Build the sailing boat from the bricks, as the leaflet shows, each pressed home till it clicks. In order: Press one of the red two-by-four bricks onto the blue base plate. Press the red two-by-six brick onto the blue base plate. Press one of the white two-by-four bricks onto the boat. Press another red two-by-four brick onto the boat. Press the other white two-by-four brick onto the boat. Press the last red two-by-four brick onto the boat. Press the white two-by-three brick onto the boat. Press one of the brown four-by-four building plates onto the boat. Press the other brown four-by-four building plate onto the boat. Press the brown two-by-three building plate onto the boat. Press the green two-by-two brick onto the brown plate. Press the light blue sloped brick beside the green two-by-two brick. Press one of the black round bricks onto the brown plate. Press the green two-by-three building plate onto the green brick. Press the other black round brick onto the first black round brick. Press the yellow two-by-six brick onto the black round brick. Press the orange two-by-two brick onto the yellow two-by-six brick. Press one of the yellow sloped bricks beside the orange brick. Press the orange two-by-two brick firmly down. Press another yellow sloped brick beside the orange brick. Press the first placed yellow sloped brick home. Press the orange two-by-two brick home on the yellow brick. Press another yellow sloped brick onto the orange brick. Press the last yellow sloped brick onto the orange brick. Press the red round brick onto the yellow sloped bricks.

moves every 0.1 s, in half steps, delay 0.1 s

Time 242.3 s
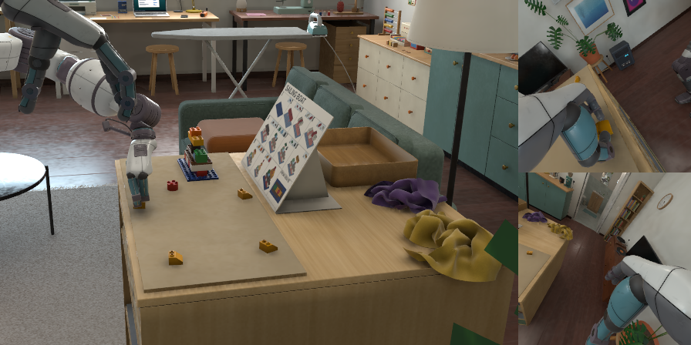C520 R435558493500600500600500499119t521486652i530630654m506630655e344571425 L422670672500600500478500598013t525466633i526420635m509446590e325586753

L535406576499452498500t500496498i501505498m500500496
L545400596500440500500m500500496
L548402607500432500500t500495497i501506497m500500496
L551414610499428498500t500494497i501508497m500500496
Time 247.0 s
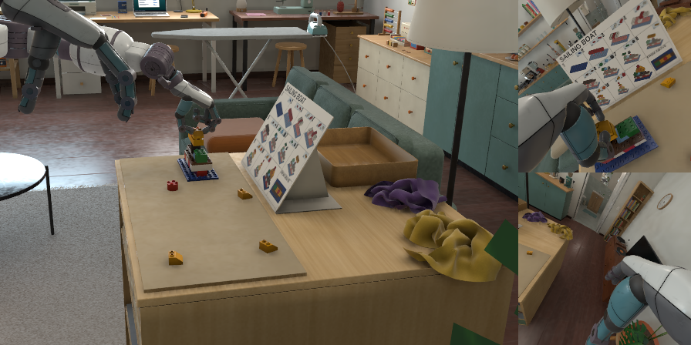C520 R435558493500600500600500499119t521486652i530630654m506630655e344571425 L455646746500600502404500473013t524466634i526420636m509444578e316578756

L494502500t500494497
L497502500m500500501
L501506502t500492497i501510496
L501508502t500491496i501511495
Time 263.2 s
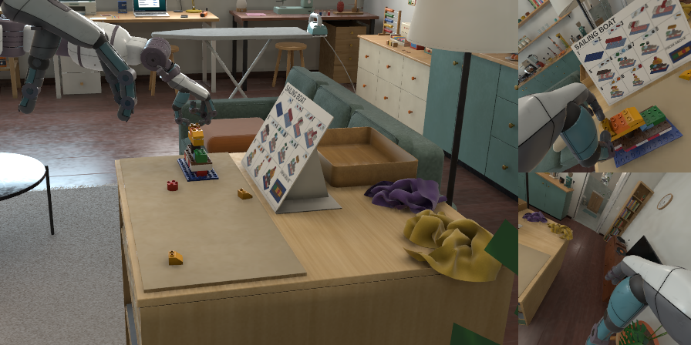C520 R435558493500600500600500499119t521486652i530630654m506630655e344571425 L451646763498600497405498470013t525466634i527421636m509444578e312578757

hold
L502502499
hold
hold
L500502500
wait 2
L500502500500504500500
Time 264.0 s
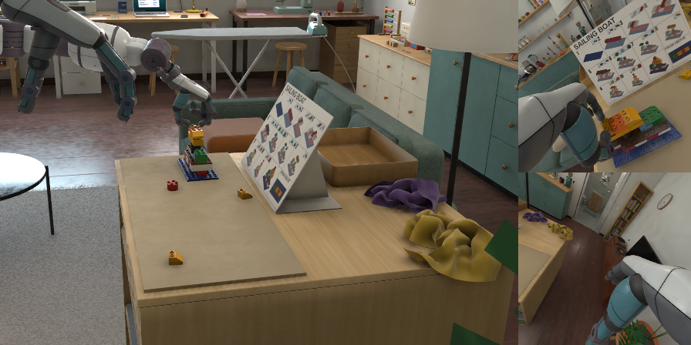C520 R435558493500600500600500499119t521486652i530630654m506630655e344571425 L451646762498600497405498470013t525466634i527421636m509444578e312578757

L502502499498508501500
hold
hold
L500502500
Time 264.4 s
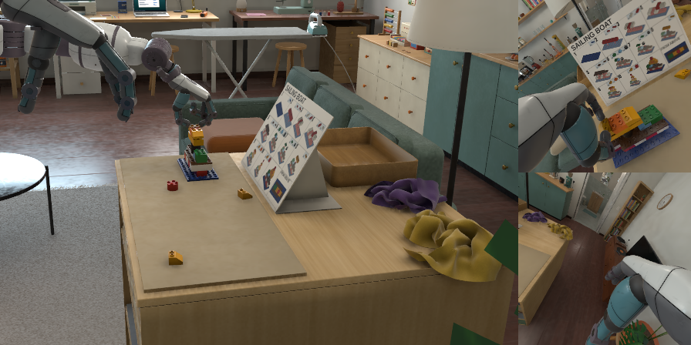C520 R435558493500600500600500499119t521486652i530630654m506630655e344571425 L451646762498600497404497474013t525466634i527421636m509444578e312578757

L497504500
L496504498
L496504498
L499504498
L502508499
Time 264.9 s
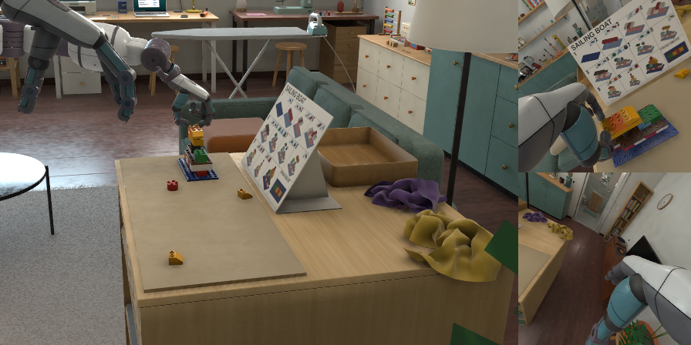C520 R435558493500600500600500499119t521486652i530630654m506630655e344571425 L450646762498600497404497474013t525466634i527421636m509444578e312578757

L502510499
hold
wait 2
L502514499
L500518497
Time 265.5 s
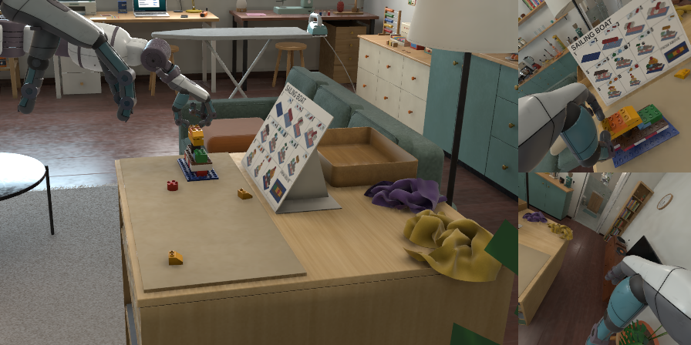C520 R434558493500600500600500499119t521486652i530630654m506630655e344571425 L451646762498600497404497474013t525466634i527421636m509444578e312578757

L502520496
L502518496
hold
hold
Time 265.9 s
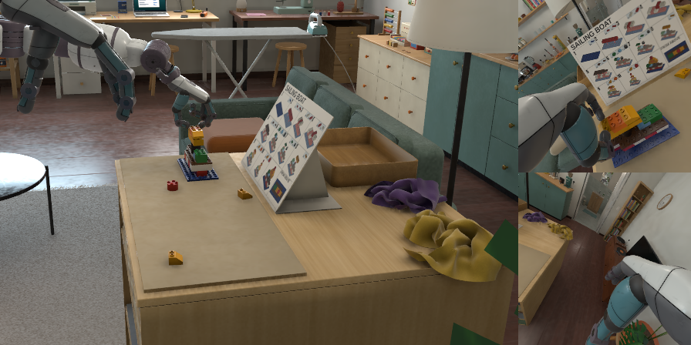C520 R434558492500600500600500499119t521486652i530630654m506630655e344571425 L450647762498600497404498473013t525466633i527420636m509444578e312578757

L503516497
L502512499
hold
hold
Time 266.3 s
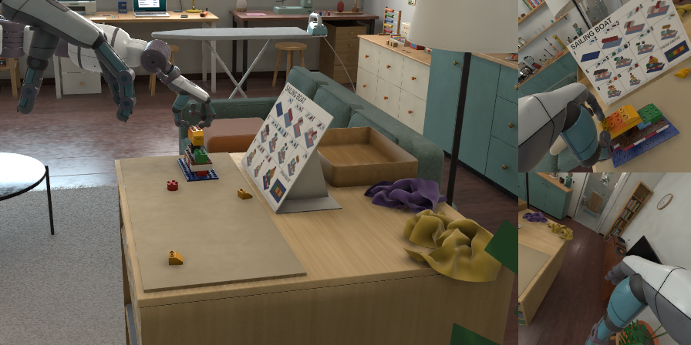C520 R434558492500600500600500499119t521486652i530630654m506630655e344571425 L451647762498600497404497474013t525466633i527420636m509444578e312578757

L502508499t501493498i501508497
L502506499t500500499i500501500
L502502499t500501500i500499500
Lt500501500
L500498500t500501500i500498500
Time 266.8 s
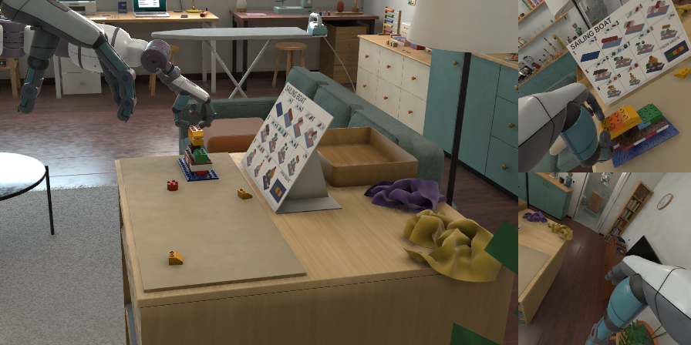C520 R435558493500600500600500499119t521486652i530630654m506630655e344571425 L451647762498600496404497474015t525467633i527419636m509444578e312578757

L500494500t500502500i500498500
L500488497t500506500i499495500m500500501
L502484493i499493500m500501506
L505482482t500503500m500501507
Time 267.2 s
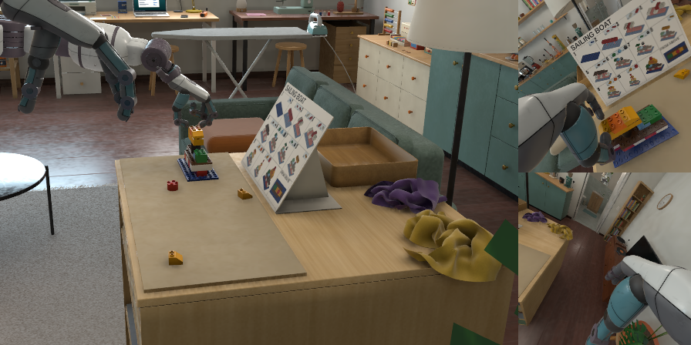C520 R435558493500600500600500499119t521486652i530630654m506630655e344571425 L451645761498600497404497474022t525472633i526414636m509444580e312578757

L511482467502500499500t499500500m500500507
L515488450502498496500m499500507e506490500
L515494441502498496500m499500506e511494498
L514500443502498496500m500501505
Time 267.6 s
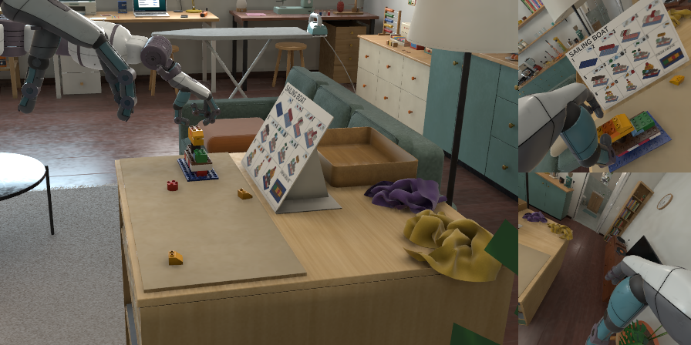C520 R435558493500600500600500499119t521486652i530630654m506630655e344571425 L453642753500600498404499473023t524472633i525411636m508445590e313577757

L512510453503500497500
L506516473
L504516486
L502514496
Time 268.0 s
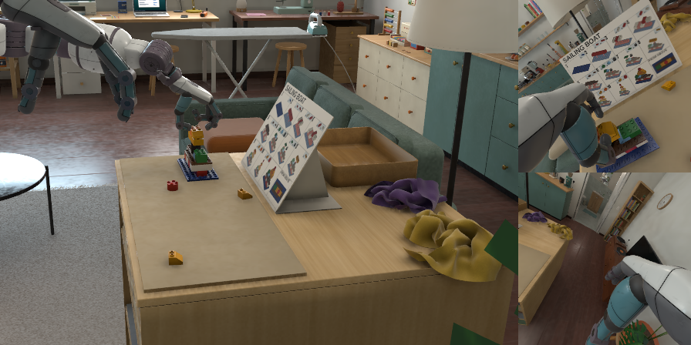C520 R435558493500600500600500499119t521486652i530630654m506630655e344571425 L455645746501600499404501473023t524472633i525411636m509446592e315578756

L502510499
L500508500
hold
hold
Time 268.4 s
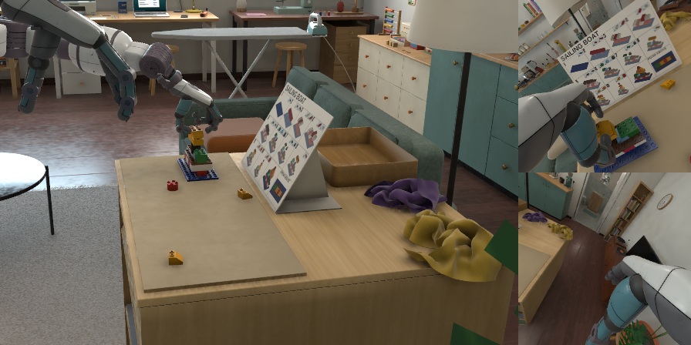C520 R435558493500600500600500499119t521486652i530630654m506630655e344571425 L455646746501600499404501473023t524472633i525411636m509446592e315578756

hold
Lt500496500i500504500
Lt500493500i500508500
Lt500490500i501510500
Lt500491500i501506500
